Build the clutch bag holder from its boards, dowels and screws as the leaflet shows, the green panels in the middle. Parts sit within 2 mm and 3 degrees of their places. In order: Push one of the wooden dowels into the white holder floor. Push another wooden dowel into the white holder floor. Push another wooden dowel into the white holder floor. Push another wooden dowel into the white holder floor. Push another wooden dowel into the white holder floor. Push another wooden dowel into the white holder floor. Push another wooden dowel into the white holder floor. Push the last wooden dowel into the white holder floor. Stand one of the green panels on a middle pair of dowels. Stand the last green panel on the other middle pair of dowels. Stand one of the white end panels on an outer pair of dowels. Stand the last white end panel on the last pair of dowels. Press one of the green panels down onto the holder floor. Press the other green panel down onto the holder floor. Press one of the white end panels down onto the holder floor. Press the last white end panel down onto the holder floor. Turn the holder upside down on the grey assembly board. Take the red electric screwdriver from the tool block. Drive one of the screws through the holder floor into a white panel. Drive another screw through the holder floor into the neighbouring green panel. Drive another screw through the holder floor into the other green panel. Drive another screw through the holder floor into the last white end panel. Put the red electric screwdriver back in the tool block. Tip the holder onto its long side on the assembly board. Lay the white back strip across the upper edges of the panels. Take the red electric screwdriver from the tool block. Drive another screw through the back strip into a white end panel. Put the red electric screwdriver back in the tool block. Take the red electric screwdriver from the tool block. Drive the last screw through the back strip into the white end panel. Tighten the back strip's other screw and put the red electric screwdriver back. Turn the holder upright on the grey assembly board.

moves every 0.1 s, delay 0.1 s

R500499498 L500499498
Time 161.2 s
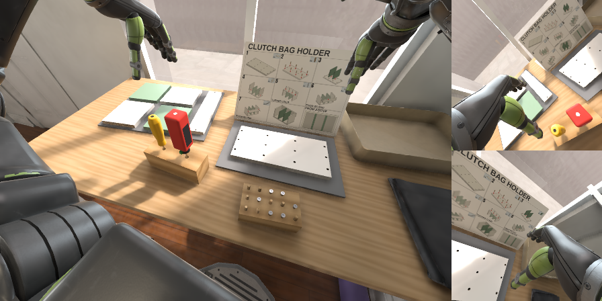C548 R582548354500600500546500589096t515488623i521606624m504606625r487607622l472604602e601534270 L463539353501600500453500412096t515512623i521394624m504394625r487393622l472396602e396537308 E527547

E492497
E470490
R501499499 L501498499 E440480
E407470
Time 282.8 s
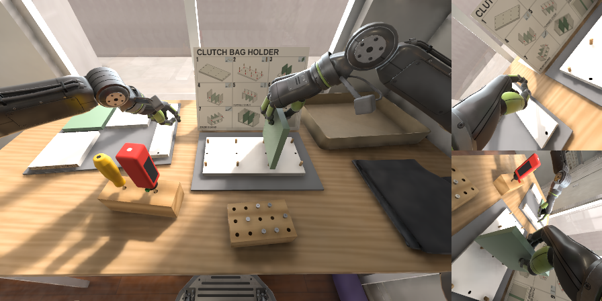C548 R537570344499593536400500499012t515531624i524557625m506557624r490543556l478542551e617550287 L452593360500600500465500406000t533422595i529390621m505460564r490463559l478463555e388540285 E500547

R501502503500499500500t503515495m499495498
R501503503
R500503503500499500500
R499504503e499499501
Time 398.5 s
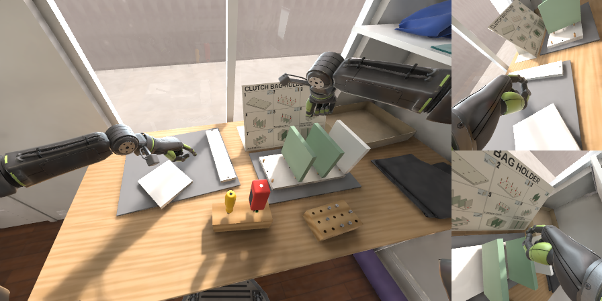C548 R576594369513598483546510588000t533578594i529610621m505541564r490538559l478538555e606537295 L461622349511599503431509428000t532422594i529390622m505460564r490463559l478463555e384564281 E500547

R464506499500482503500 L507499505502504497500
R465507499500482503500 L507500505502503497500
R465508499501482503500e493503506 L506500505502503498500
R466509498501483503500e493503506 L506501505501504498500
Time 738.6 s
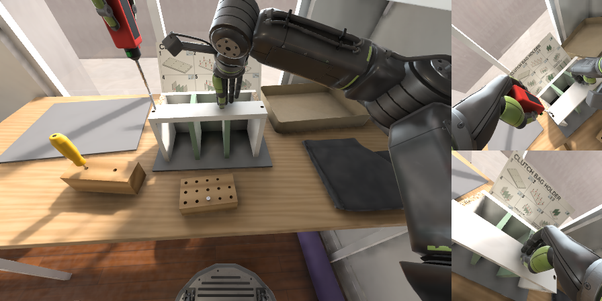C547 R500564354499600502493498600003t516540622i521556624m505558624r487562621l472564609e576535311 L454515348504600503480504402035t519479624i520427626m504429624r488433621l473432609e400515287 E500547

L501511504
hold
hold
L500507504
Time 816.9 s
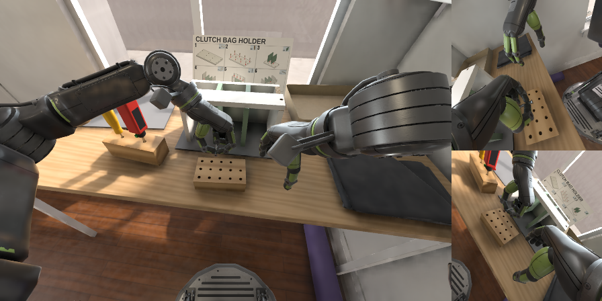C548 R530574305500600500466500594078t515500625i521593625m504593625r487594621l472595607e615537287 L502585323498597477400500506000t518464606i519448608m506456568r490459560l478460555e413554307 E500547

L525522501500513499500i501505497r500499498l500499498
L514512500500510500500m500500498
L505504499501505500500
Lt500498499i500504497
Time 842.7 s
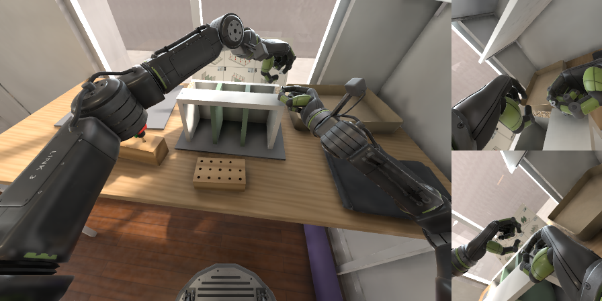C548 R543561365421502562562505578000t518537606i519553608m506544567r490541560l478540554e618590271 L546557380541589519420545461007t518469606i518437608m506456574r491460566l479461559e452544314 E500547

hold
hold
hold
hold
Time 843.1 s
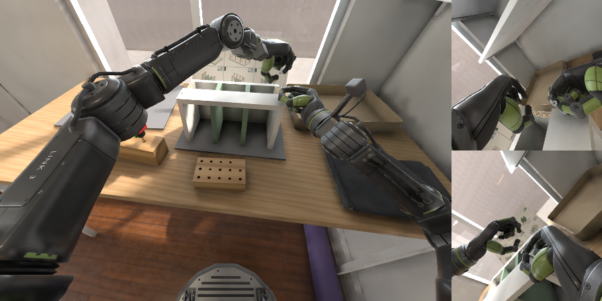C548 R543561364421502562562505578000t518537606i519553608m506544567r490541560l478540554e618590271 L546557380541589519420545461007t518469606i518437608m506456574r491460566l479461559e452544314 E500547

R499500499
R499501499
R499501499
R499501499
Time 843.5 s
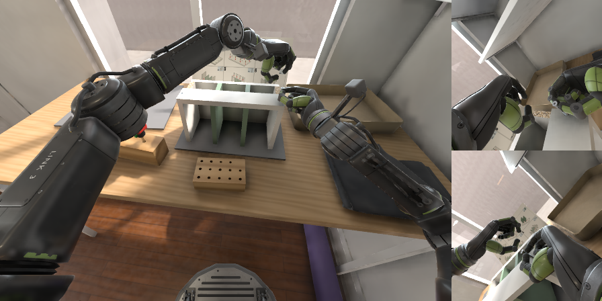C548 R543562364421502562562505578000t518537606i519553608m506544567r490541560l478540554e618590271 L546557380541589519420545461007t518469606i518437608m506456574r491460566l479461559e452544314 E500547

R499498499
hold
hold
hold
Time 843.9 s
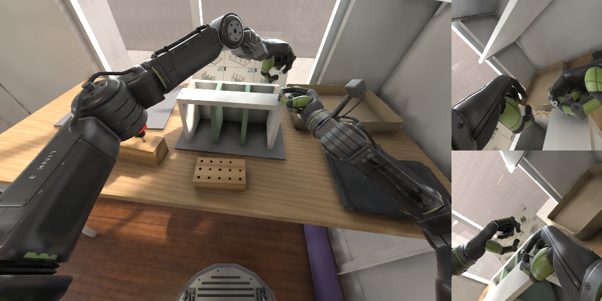C548 R543562364421502562562505578000t518537606i519553608m506544567r490541560l478540554e618590271 L546557380541589519420545461007t518469606i518437608m506456574r491460566l479461559e452544314 E500547

hold
hold
hold
R499498497
R499498496
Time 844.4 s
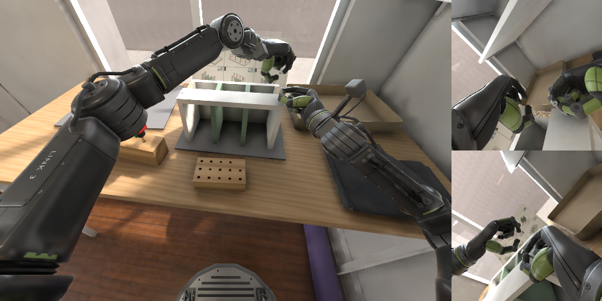C548 R543561364421502562562505578000t518537606i519553608m506544567r490541560l478540554e618590270 L546557380541589519420545461007t518469606i518437608m506456574r491460566l479461559e452544314 E500547

hold
hold
hold
R499499499
R500500499
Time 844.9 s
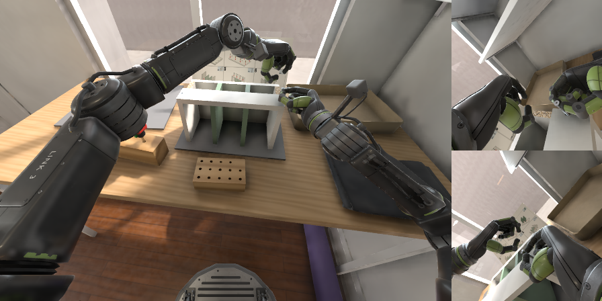C548 R543561363421502562562505578000t518537606i519553608m506544567r490541560l478540554e618590270 L546557380541589519420545461007t518469606i518437608m506456574r491460566l479461559e452544314 E500547

R500501499
R499501499
R499501499
R499499499t499502499m500500501r500500501l501500501
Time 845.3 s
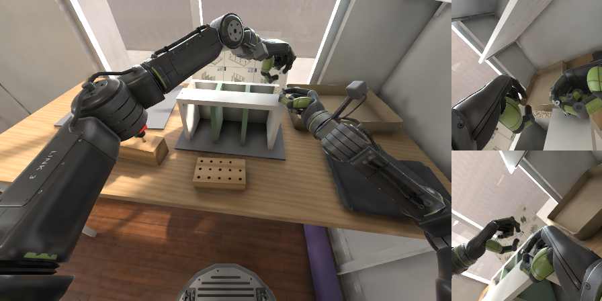C548 R543562363421502562562505579000t518537606i519553608m506544567r490541560l478540554e618590270 L546557380541589519420545461007t518469606i518437608m506456574r491460566l479461559e452544314 E500547

hold
hold
hold
hold
hold
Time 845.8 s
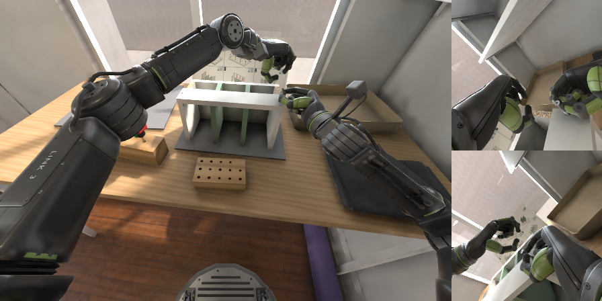C548 R543562363421502562562505578000t518537606i519553608m507544568r490541561l479540555e618590270 L546557380541589519420545461007t518469606i518437608m506456574r491460566l479461559e453544314 E500547

R499498499
R499497499
R499497500
R500497502
R500498502
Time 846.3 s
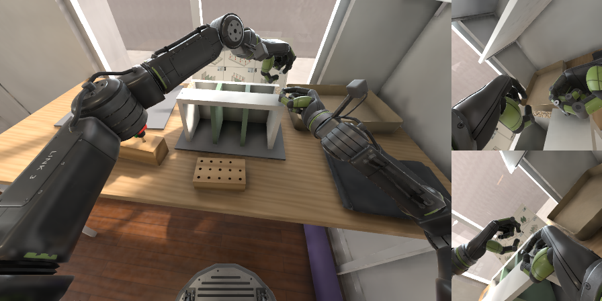C548 R543561364421502562562505578000t517536606i519553608m507544568r490541561l479540555e618590270 L546557380541589519420545461007t518469606i518437608m506456574r491460566l479461559e452544314 E500547

R500499502
R500499501
hold
hold
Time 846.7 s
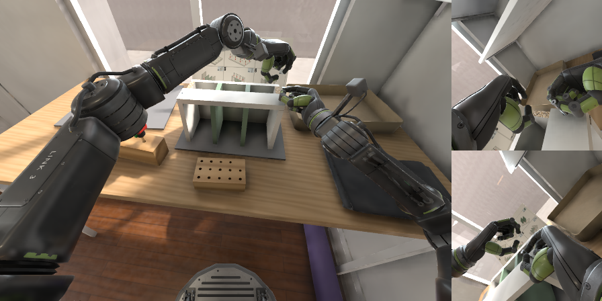C548 R543561365421502562562505578000t517536606i519553608m507544568r490541561l479540555e618590271 L546557380541589519420545461007t518469606i518437608m506456574r491460566l479461559e452544314 E500547

hold
R499500499
hold
R499500498
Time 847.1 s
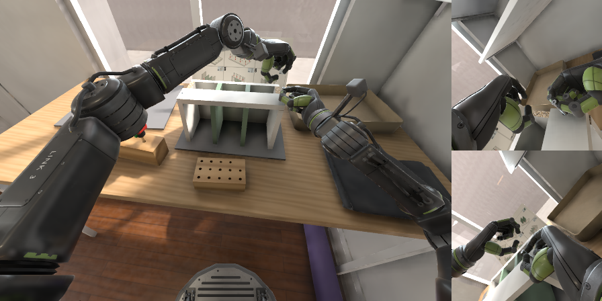C548 R543562365421502562562505578000t517536606i519553608m507544568r490541561l479540555e618590270 L546557380541589519420545461007t518469606i518437608m506456574r491460566l479461559e452544314 E500547

R499501498
R499501498
R499501499
R499502499
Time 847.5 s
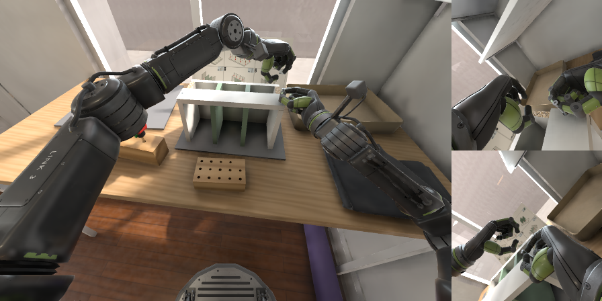C548 R543562365421502562562505578000t517536606i519553608m507544568r490541561l479540555e618590270 L546557380541589519420545461007t518469606i518437608m506456574r491460566l479461559e452544314 E500547

R499502499
R499498499
hold
hold
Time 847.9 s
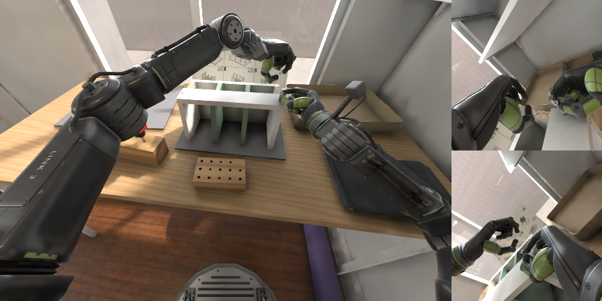C548 R543562364421502562562505578000t517536606i519552608m507544568r490541561l479540555e618591270 L546557380541589519420545461007t518469606i518437608m506456574r491460566l479461559e453544314 E500547

hold
hold
hold
hold
R499499499
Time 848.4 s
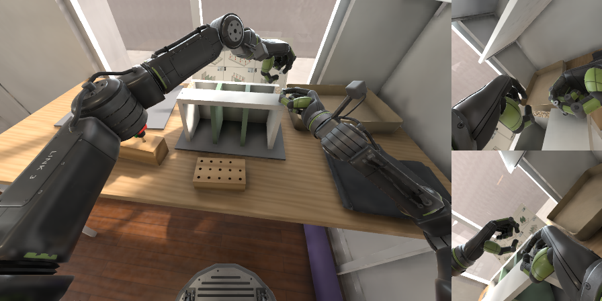C548 R543562364421502562562505578000t517536606i519552607m507544568r490541561l479540555e618590270 L546557380541589519420545461007t518469606i518437608m506456574r491460566l479461559e452544314 E500547

R499500498
hold
R498500498
R498501498
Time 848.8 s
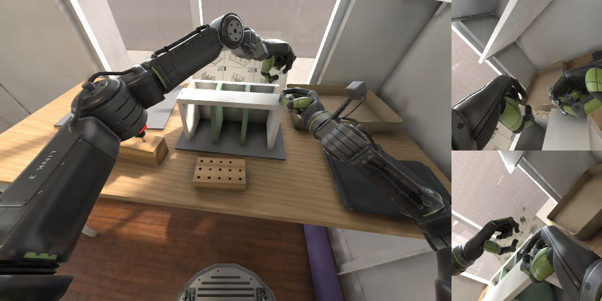C548 R543562364421502562562505578000t517536606i519552608m507544568r490541561l479540555e618591270 L546557380541589519420545461007t518469606i518437608m506456574r491460566l479461559e452544314 E500547

R499502499
R499499499
hold
hold
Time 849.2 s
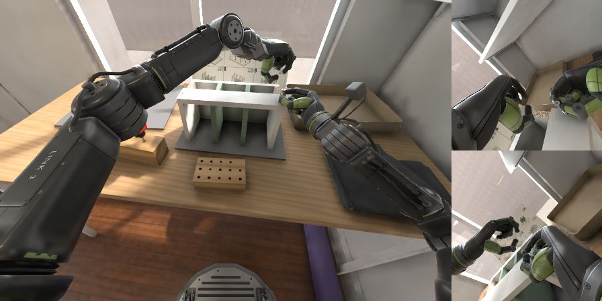C548 R543562364421502562562505578000t517536606i519553608m507544568r490541561l479540555e618591270 L546556380541589519420545461007t518469606i518437608m506456574r491460566l479461559e453544314 E500547

hold
R499499499
hold
Rt500502500i500498499
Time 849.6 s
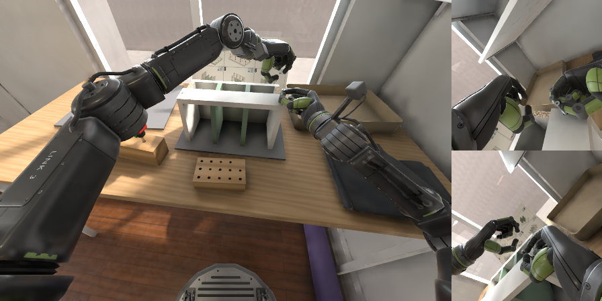C548 R543562364421502562562505578000t517536606i519553608m507544568r490541561l479540555e618591270 L546557380541589519420545461007t518469606i518437608m506456574r491460566l479461559e453544314 E500547

Rt500501500i500499500
R499498499t500498500i500502500
Rt500496500i500504499
Rt500495500i499505500
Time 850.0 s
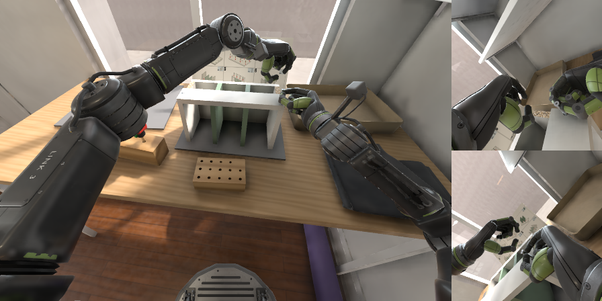C548 R543562364421502562562505578000t517536607i519553608m507544568r490541561l479540555e618591270 L546557380541589519420545461007t518469606i518437608m506456574r491460566l479461559e452544314 E500547

Rt500498500i499506500m500500501r500500501l500500501
Rm500500502r500500502l500500502
Rt500501500m500500502
Rt500496500i499506500m500500502r500500502l500500502
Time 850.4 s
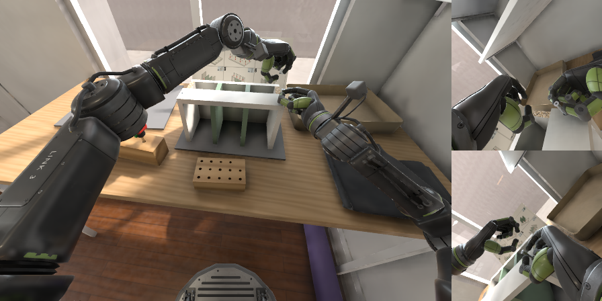C548 R543562364421502562562505578005t517533606i518560607m507544570r490541562l479540556e618591270 L546557380541589519420545461007t518469606i518437608m506456574r491460566l479461559e452544314 E500547

Rm500500502r500500502
Rm500500502r500500502l500500502
Rm500500503
R501499498r500499501l500499501
R506498494r500499501
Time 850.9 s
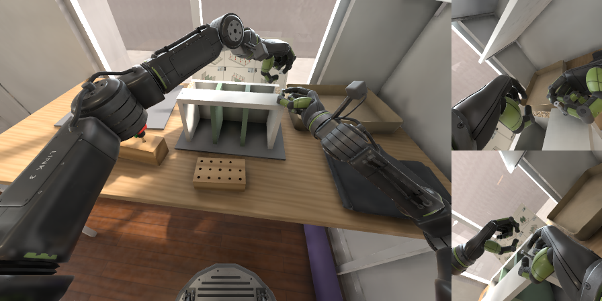C548 R543562364421502562562505578011t517529606i517566608m507544573r490541565l478540559e618591269 L546557380541589519420545461007t518469606i518437608m506456574r491460566l479461559e452544314 E500547

R510496490l500499501
R513493487
R514490486r500500501
R513491488
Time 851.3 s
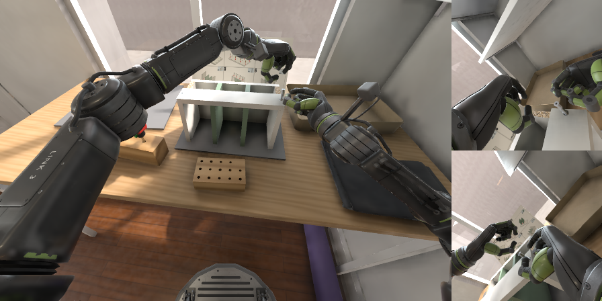C548 R548561360421502562562505578011t517529606i517566608m507544574r490540566l478539560e624586263 L546557380541589519420545461007t518469606i518437608m506456574r491460566l479461559e452544314 E500547

R509492492
R504496496
R500498498
hold
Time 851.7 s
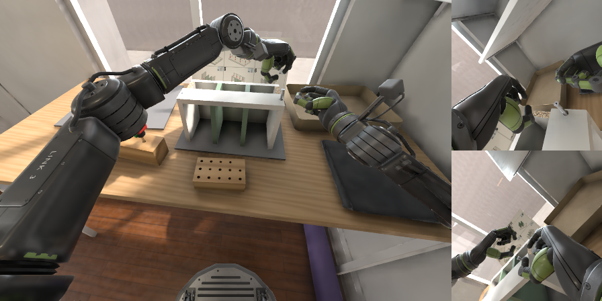C548 R552558357421502562562505578011t517528606i517566608m507544574r490540566l478539560e626583260 L546557380541589519420545461007t518469606i518437608m506456574r491460566l479461559e452544314 E500547

hold
Rt501500500i500501501
Rt518509503i499509507m499498508r500500502
Rt539526498i500540509m498515537r499502524l501498507
Rt545544486i502560499m497563550r495535551l495513535
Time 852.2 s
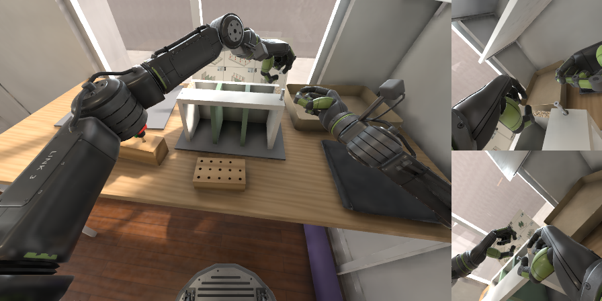C548 R552558357421502562562505578010t529533609i517573613m506542580r490540568l478539560e626583260 L546557380541589519420545461007t518469606i518437608m506456574r491460566l479461559e452544314 E500547

Rt528554472i508556487m499605518r493589538l484553542
Rt499552467i509536481m500586491r494594507l478577518
Rt489533478i507515488r497564479l486564492
Rt490515489i503505494m500510491
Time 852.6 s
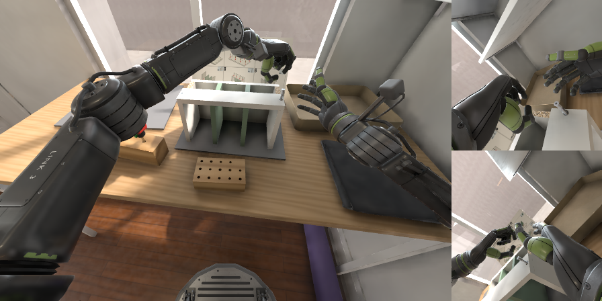C548 R552558357421502562562505578031t565596578i524640602m504644611r483630610l460602600e626584260 L546557380541589519420545461007t518469606i518437608m506456574r491460566l479461559e452544314 E500547

Rt494505497i501503497m500506494r500508492l502509493
Rt497501501m500505495r500503496l501506494 L499495499
L499485499
R498497499500500498500t501499501i500500499 L498475498
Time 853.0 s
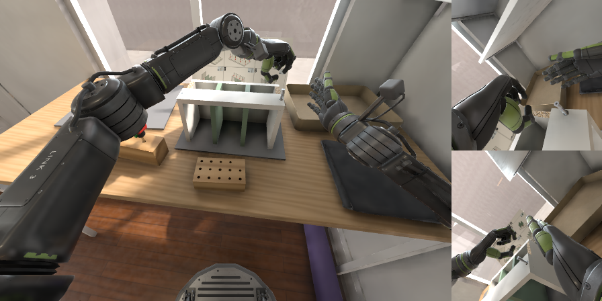C548 R552558357421502562562505578029t556604573i526644597m504652603r482644598l460621587e626583260 L546555380541589519420545461007t518469606i518437608m506456574r491460566l479461559e453543314 E500547

R496492498500498495500i501501499 L494470497499499501500
R492486496499496492500t501500500i501500500 L486471495498497502500
R484482493499494487500t499500500 L472474491498495503500
R475481490499493484500i500499500 L459479488497495504500e463482495
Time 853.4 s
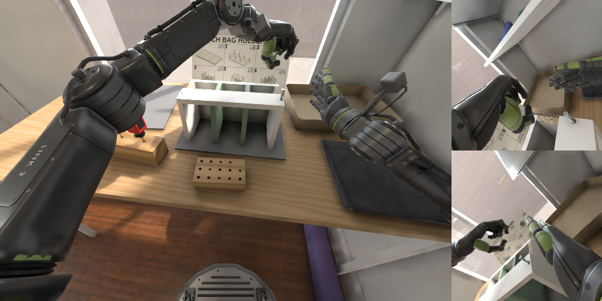C548 R549555356420510559559501581030t558603574i527644597m504653602r482645597l460623585e627578264 L542544379539590519420543458007t518469606i518437608m506456574r491460566l479461559e449536313 E500547

R470483489498492483500t499500500 L451484485497495504500
R468486488498492483500t498501500 L448488483497495503500
R468489487499493483500e488484528 L448493483496495504500
R468491487499493483500 L448495483496495504500
